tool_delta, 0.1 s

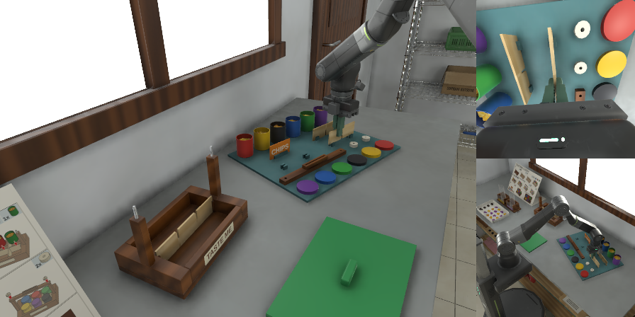R 318 474 1027, 0 100 0, 61 0 -79, 3. Base. Camera 526, -3 48 88, 100 5 0

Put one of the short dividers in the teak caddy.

R482507477500500503497 B500500500
